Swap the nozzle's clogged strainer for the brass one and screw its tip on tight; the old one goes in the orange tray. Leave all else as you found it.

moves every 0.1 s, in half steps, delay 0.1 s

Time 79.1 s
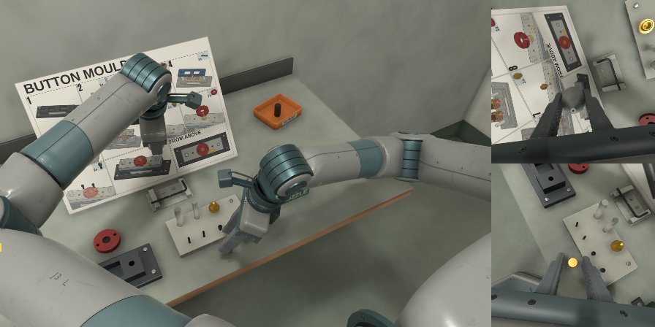C547 R491683364458590506515500599036e591649395 L450657415484591539519541411041e424603313

hold
R503500500500500500474
hold
hold
hold
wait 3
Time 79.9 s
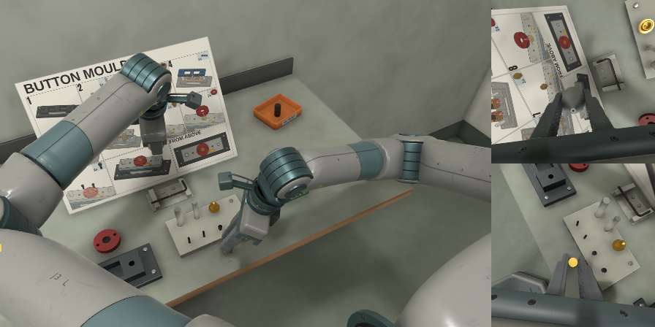C547 R491684364458590506515500599018e592650395 L450657415484591539519541411041e424603313

hold
hold
R503500500
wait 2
R503478500
R503452500
R502418501
R505396503
R515390513
R527398528500504500500e501430540
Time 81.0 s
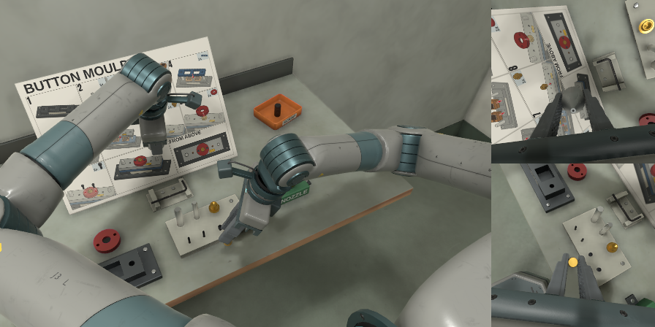C547 R491674364458590506515500599018e589645397 L450657416484591539519541411041e424603313

R545418551500508500500e532424552
R560436571500514500500
R575452589500516500500
R583462597500518500500
R589470603500518500500
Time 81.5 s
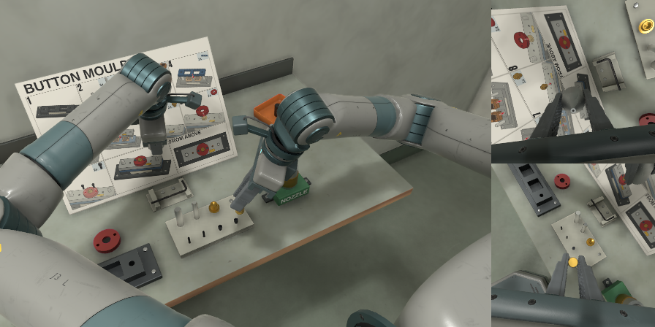C547 R501658376458590509522500598018e599632407 L450657416484591539519541411041e424603313

R590472605500520500500
R589472606500520500500
R588474605500520500500
R582476596501518498500
R571484584501514498500
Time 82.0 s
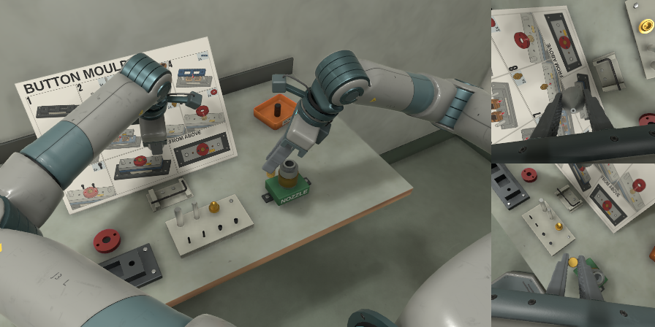C547 R517653395459590514533500594018e616629412 L450657415484591539519541411041e424603313

R552500558501510498500
R532518537
R517532517
R507536507502502501500
R504528501
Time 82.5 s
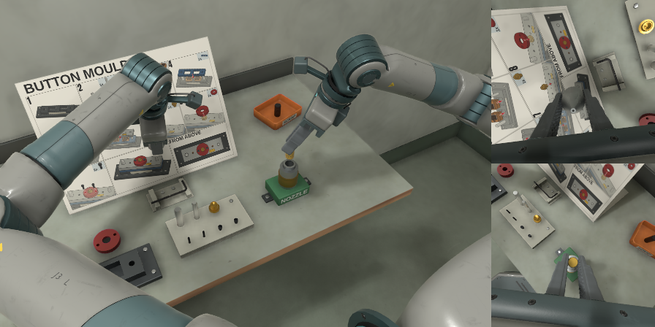C547 R526655407461591517539500592018e628629412 L450657416484591539519541411041e424603313

hold
hold
hold
hold
hold
hold
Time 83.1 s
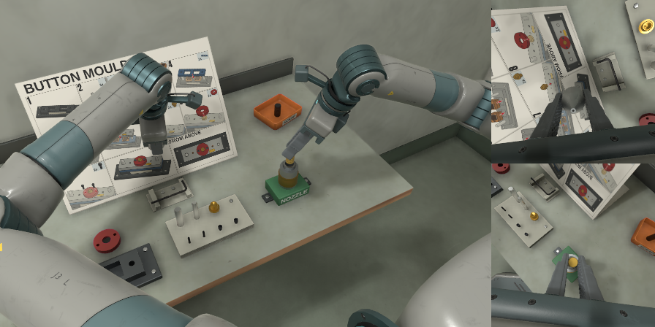C547 R527658407461590517540500592018e629630411 L450657416484591539519541411041e424603313

hold
R500498497
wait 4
R504500498
hold
R502504497
R502508497
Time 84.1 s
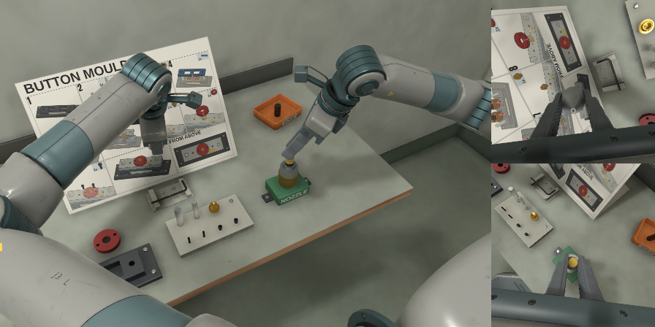C547 R527658407461590517540500592018e629630411 L450657416484591539519541411041e424603313

R502512497
R501516498
R501518498
R501520498
R501520498
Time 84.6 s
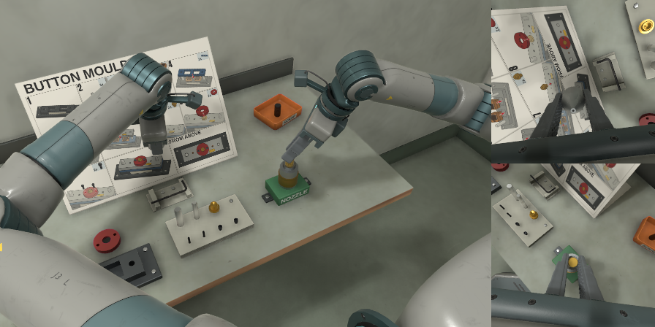C547 R527661407461590517540500592018e630632410 L450657416484591539519541411041e424603313

R501518498
R503516500
R504512498
hold
R502502497
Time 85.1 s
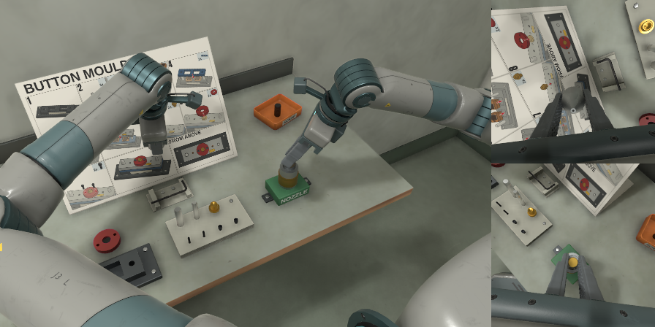C547 R527664407461590517540500592018e631634409 L450657416484591539519541411041e424603313

hold
hold
R501502498498500499522
hold
R501500498
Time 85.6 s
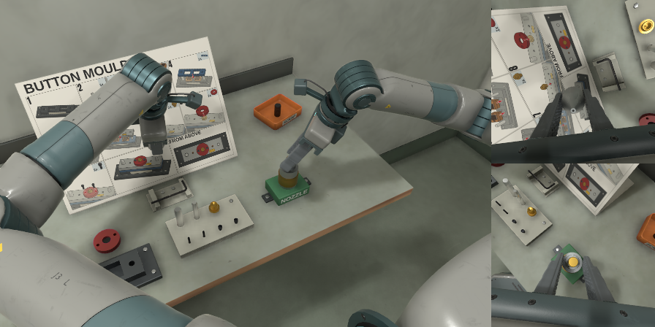C547 R527665407461590517540500592040e631634409 L450657416484591539519541411041e424603313

hold
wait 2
R501472498 L525494496497500498500
R504448501 L549492493492500497500
R516426511500502500500 L585490491489498495500
R535424527500504500505 L608488488485498494500
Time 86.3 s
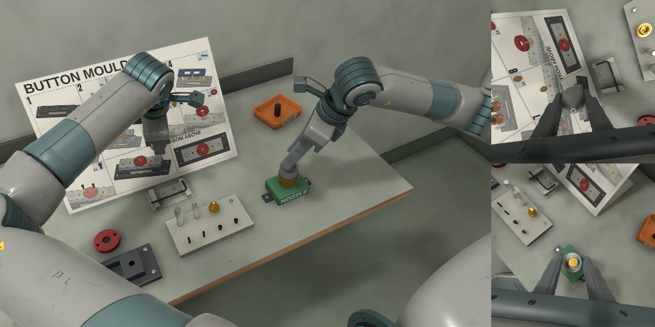C547 R527662407461590517540500592040e630633410 L452657415485591538519540410041e425603314

R565440553500508500500 L628486485481496492500
R590462573500512500507 L639484483480496491500
R609480588500514500500 L642484482480496491500e561488580
R616488593500516500503 L644484483480498491500e566484580
R616490596500516500500 L642484482480498491500
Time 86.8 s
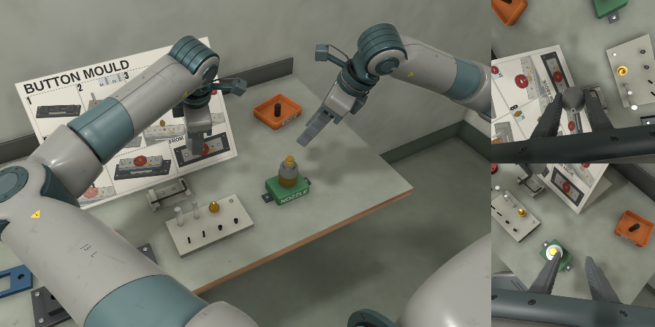C547 R539652417462591519545500589049e641626412 L476655413489596526523528407041e434602327

R616490596500516500504 L643484480480498491500
R616488596500516500500 L643484480480496491500
R617490594501516498503 L643484480480496491500
R612490591501516498500 L642484482481496489500
R604492585501516498500 L637486481481496489500
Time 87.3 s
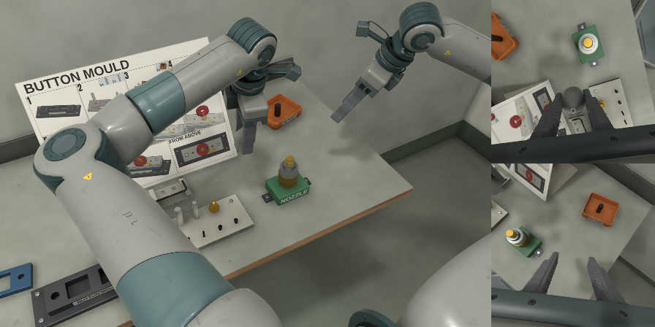C547 R562650437464591523554501584059e663622407 L504653409494599512526513404041e449600342

R586492570 L619502483482492490500
R564492552500510500500 L596520484486488492500
R540494530 L561542489492484494500
L532552493495482497500
L511554495498482499500
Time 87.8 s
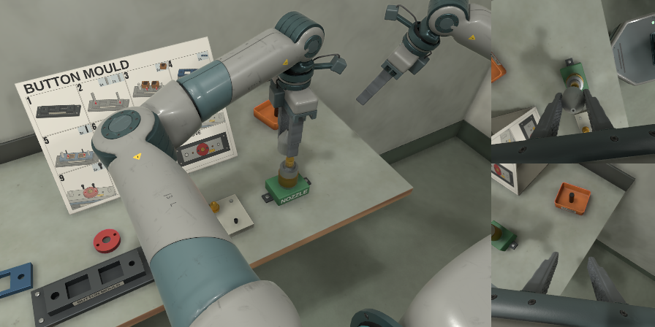C547 R578649450466591525561501580059e674618403 L527655407500600501532501405041e463602352

L502546497498486499500
L500530497
hold
hold
hold
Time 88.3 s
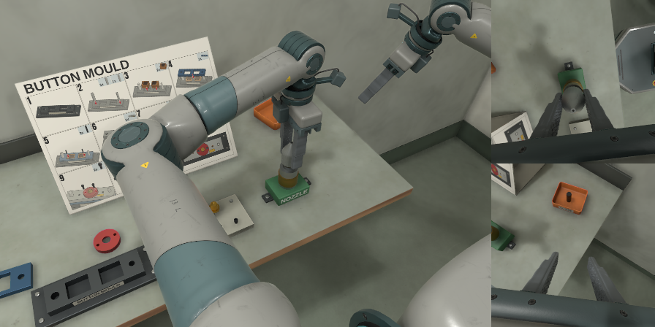C547 R579649451466591525561501579059e675618402 L528663407501600499540499409041e464607352

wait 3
R497496498 L498496496
R495496497
L496496495
hold
hold
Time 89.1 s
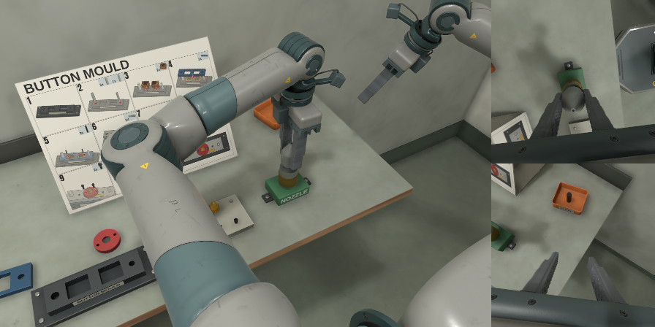C547 R579649451466591525561501579059e674618403 L528663406501600499540499409041e464607351

L500498497
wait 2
L500498497
L501500498
L501504498
L501508498
L500510497
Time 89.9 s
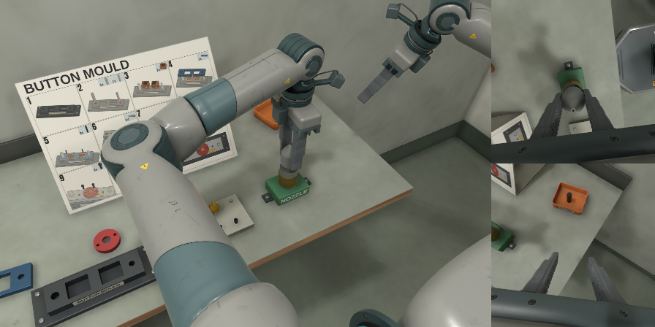C547 R579649451466591525561501579059e674618403 L528664407501600499540499409041e464608351

L500510497503508500500
L498506499503546500500
L500502500501590498500
L498502499500626500500
L498502499501644498500
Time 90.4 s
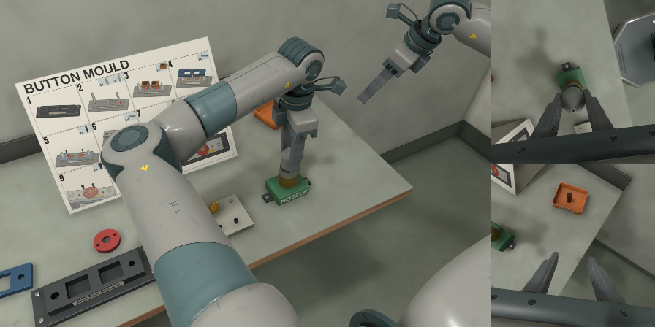C547 R579649451466591525561500579059e674618403 L528666406501600500522500403041e464608351

L498502499501652498500
L497502498501654498500
L498502499503654500500
L500500497503654500500
L501500498503654500500
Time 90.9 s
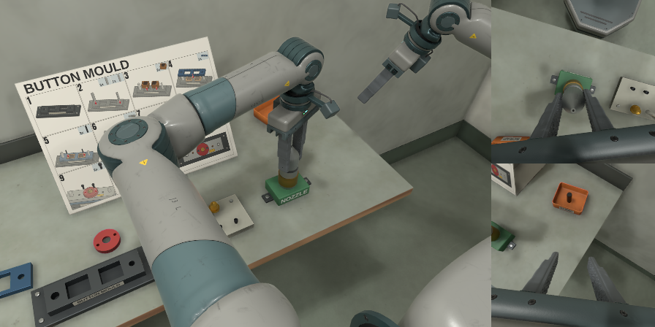C547 R579649451466591525561500579059e674618403 L528666406500600499430500429041e463605351

L503500500503654500500
L502500501502654497500
L503500502502654497500
L503500502502654497500
L503500502502654497500
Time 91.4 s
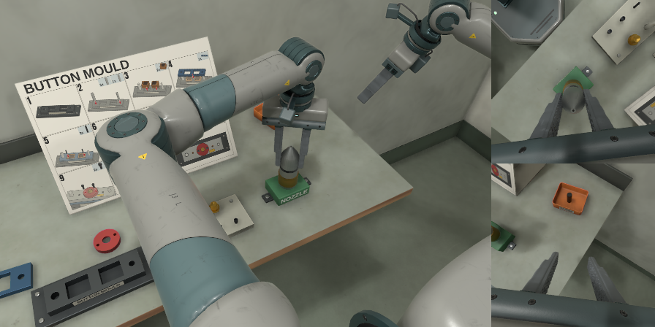C547 R579649451466591525561500579059e674618403 L528666406500600499403500525041e463602352

L503500502502654497500
L504500501502656497500
L504500501501656496500
L504500501501656496500
L506500499500654497500
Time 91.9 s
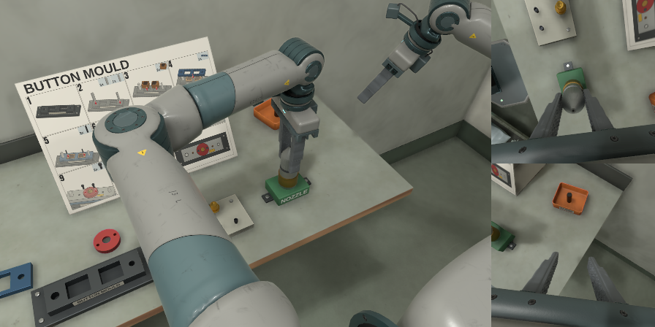C547 R579649451466591525561500579059e674618403 L527666406500600500483500599041e463600352

L506500499501654498500
L506500499501654498500
L504500498501654498500
L505500496501654498500
L505500496501656498500
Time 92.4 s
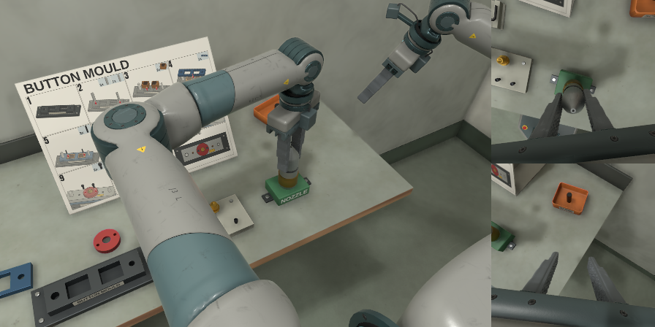C547 R579649451466591525561501579059e674618403 L527666407500600500570500572041e463598352

L505500496501656498500
L503500495501656498500
L503500495501654498500
L502500497501646498500
L502500497501608498500
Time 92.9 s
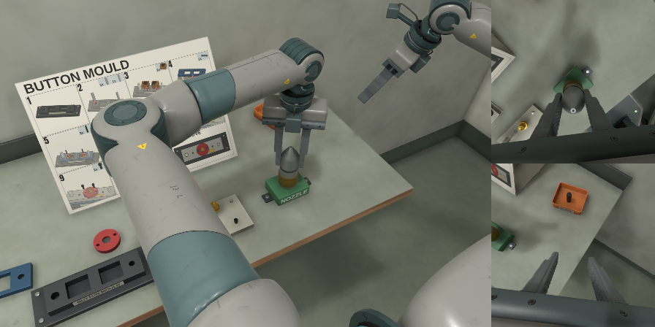C547 R579649451466591525561501579059e674618403 L528666407500600500597500475041e463597352

hold
R500498497
hold
hold
hold
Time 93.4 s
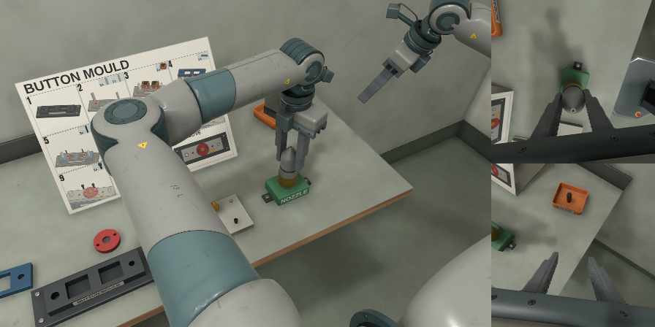C547 R579649451466591525561500579059e674618403 L528666407500600500575500434041e463597352

L501502496501502498510
L501502496501502498509
hold
hold
L498496499500492500500
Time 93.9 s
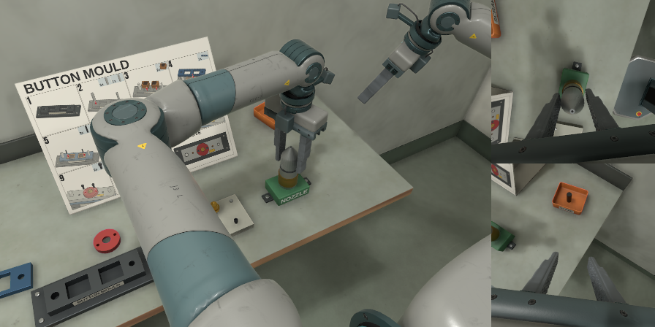C547 R579649451466591525561501579059e674618403 L528667406501600500574500433050e462597352

L498496499498452499500
L500496497498408499500
L500498497498372499500
L500498497500356500500
L500498497500350500500
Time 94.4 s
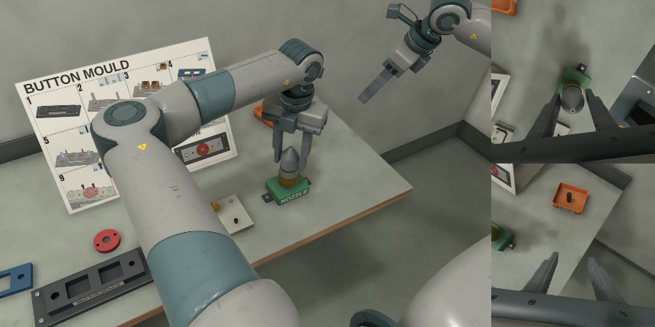C547 R579649451466591525561501579059e674618403 L528666407501600500594499465050e462598352

L500498497500348500500
L500498497498348499500
L500498497498348499500
L500498497498346499500
L500496497498346499500
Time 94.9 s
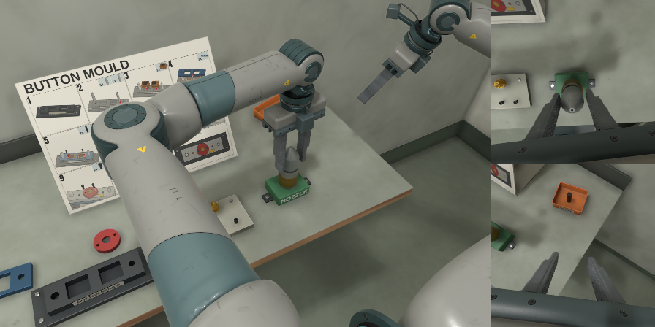C547 R579649451466591525561501579059e674618403 L528667407501600500578499562050e462599351

L500496497500346500500
L500496497500348500500
L500498497500348500500
L500498497498348499500
L500498497498346499500
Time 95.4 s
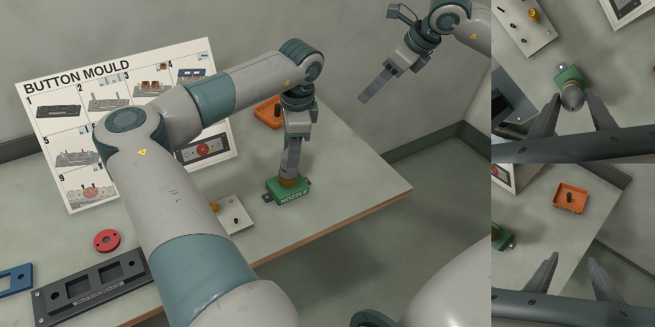C547 R579649451466591525561501579059e674618403 L528666407501600500475500597050e463601351

L500498497498346499500
L500498497499346502500
L500498497499346502500
L500498497500348500500
L498496496500348500500
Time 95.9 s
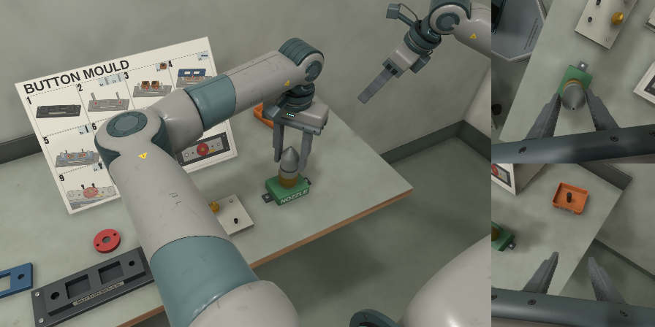C547 R579649451466591525561501579059e674618403 L528666407501600500407501537050e463602352

L497496498500348500500
L498498496500346500500
L500498497500346500500
L500498497498346499500
L500496497498346499500
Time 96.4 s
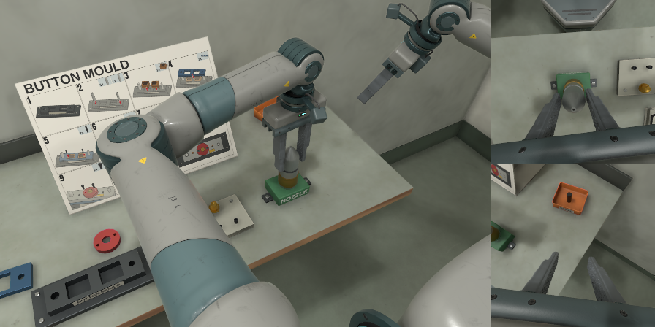C547 R579649451466591525561501579059e674618403 L528666406501600500421501438050e463605351

L500498497498346499500
L500498497499348502500
L500498497499356502500
L500498497500394500500
L500498497500438500500
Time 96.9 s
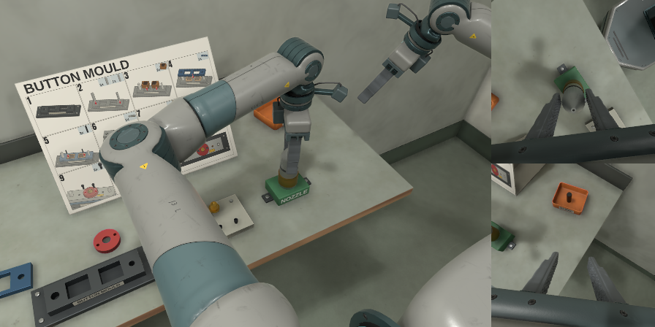C547 R579649451466591525561500579059e674618403 L528666407501600500513500401050e464608351

hold
L498498499500490500460
L500498497500498500460
L500498497500500500460
L500498497500500500490
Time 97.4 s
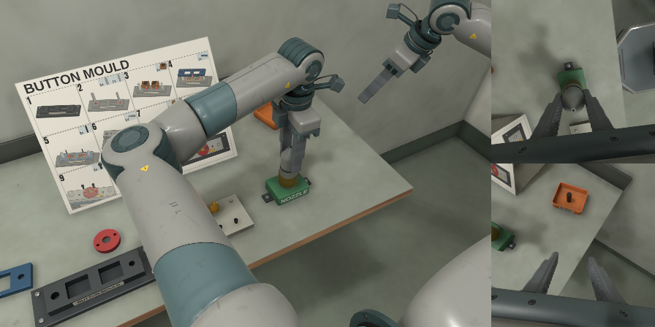C547 R579649451466591525561501579059e674618403 L528666407501600500539500408041e464609351

L500498497500508500490
L500498497500546500490
L500498497500592500500
L500498497500628500500
L500498497500644500500
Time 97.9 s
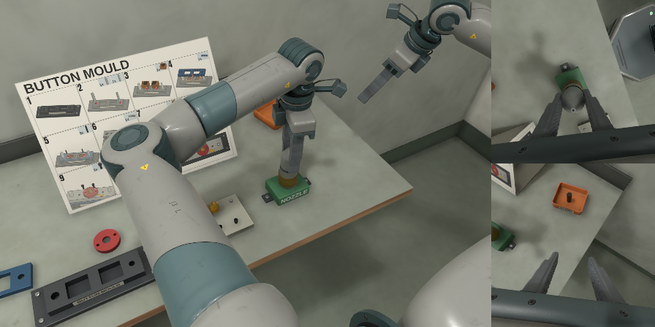C547 R579649451466591525561500579059e674618403 L528666406501600500512500401041e464608351

L498498499503650500500
L498498499503652500500
L498498499503654500500
L500498500503654500500
L500498500503654500500
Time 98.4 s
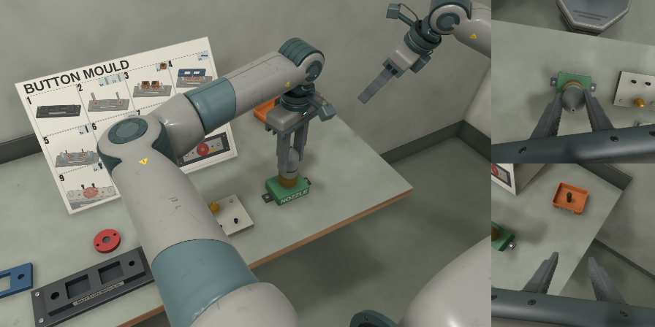C547 R579649451466591525561500579059e674618403 L528666406500600499421500438041e463605351

L502498501501654498500
L502498501501654498500
L502498501501654498500
L503498502502654497500
L503498502502654497500
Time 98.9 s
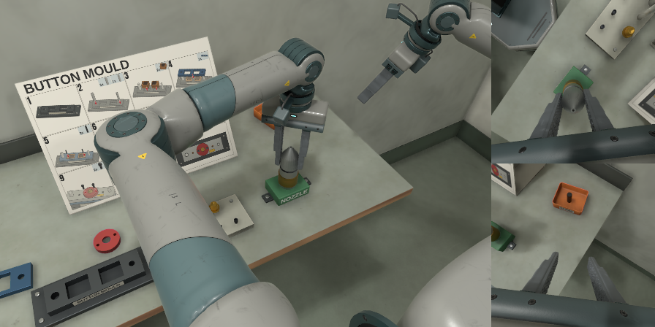C547 R579649451466591525561500579059e674618403 L528666406500600499407500537041e463602352

L503498502502654497500
L504498501502654497500
L504498501501654498500
L506498499501654498500
L506498499501654498500
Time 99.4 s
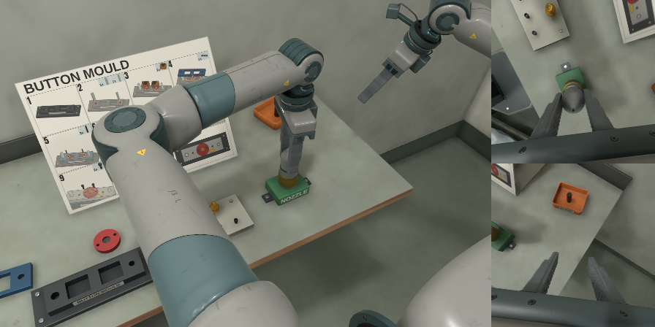C547 R579649451466591525561500579059e674618403 L527666406500600500485500599041e463600351

L506498499500654497500
L506498499500654497500
L507498497500654497500
L505498496501654498500
L505498496501654498500
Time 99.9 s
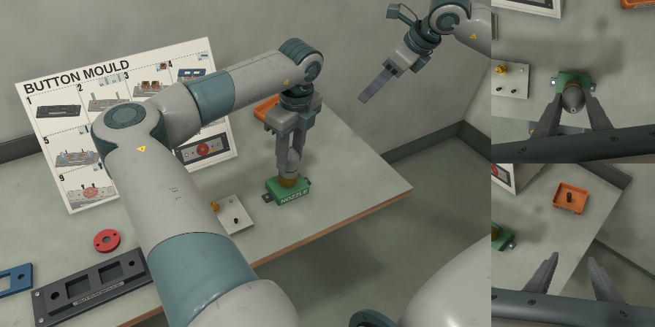C547 R579649451466591525561500579059e675618402 L527666407500600500578500562041e462598352

L505498496501654498500
L503498495501654498500
L503498495501654498500
L503498495501646498500
L501498496501608498500
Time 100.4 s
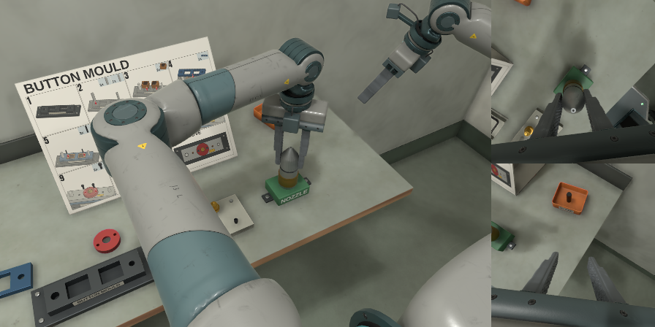C547 R579649451466591525561501579059e675618403 L528666407500600500593500464041e463597352

hold
L501498496
hold
hold
hold
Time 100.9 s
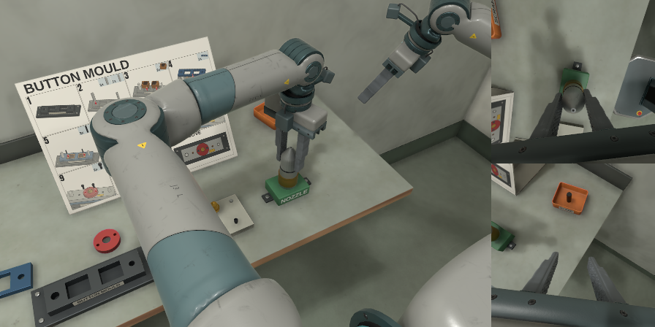C547 R579649451466591525561501579059e675618403 L528666407500600500574500432041e462597352

L501496496500500500510
L501496496500500500509
hold
L500498497
L498498499500492500500
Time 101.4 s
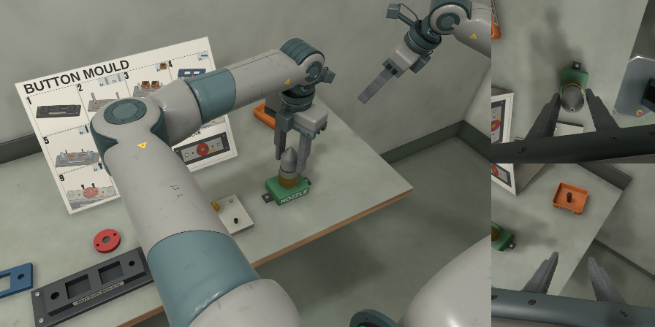C547 R579649451466591525561500579059e674618403 L528666406500600500573500432050e462597352

L498500499500454500500
L500498497498408499500
L500498497498372499500
L500498497498356499500
L500498497500350500500
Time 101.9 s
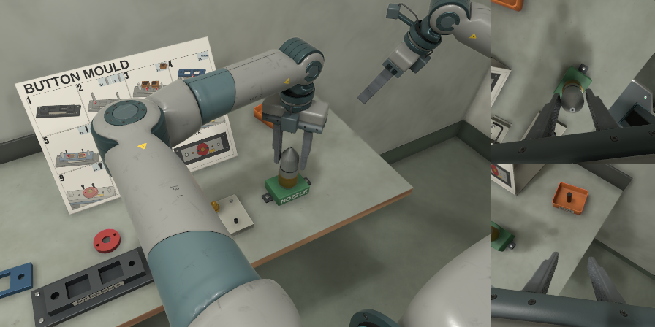C547 R579649451466591525561501579059e674618403 L528666407501600500596499473050e463597352

L500498497500348500500
L500498497500346500500
L500498497500346500500
L500498497498346499500
L500498497498346499500
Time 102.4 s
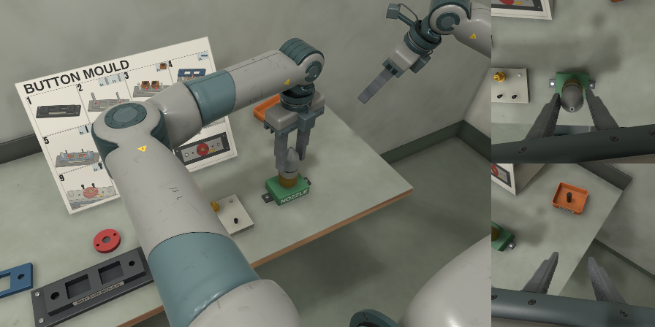C547 R579649451466591525561501579059e674618403 L528666407500600500572500570050e463598352

L500498497498346499500
L498498496500346500500
L500498497500348500500
L500498497500348500500
L500498497500346500500
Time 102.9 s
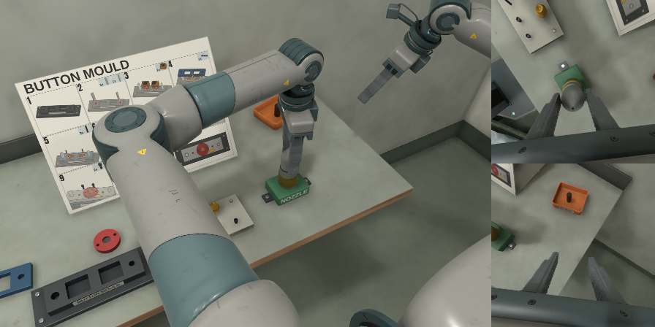C547 R579649451466591525561501579059e674618403 L528666407501600500476500597050e463600351

L500498497500346500500
L500498497498346499500
L500498497498346499500
L500498497498346499500
L500498497499346502500
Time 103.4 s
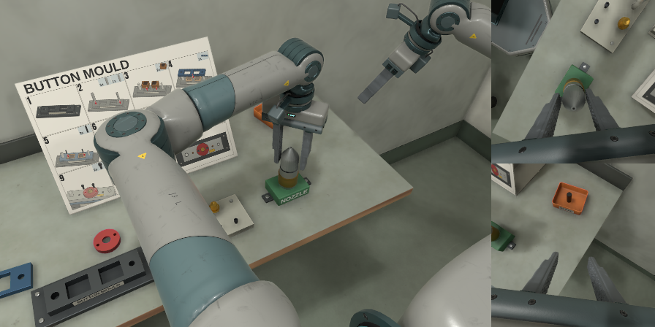C547 R579649451466591525561501579059e674618403 L528666407501600500404501528050e463602351

L500498497499346502500
L500498497499348502500
L498500496500348500500
L500500497500346500500
L500498497500346500500
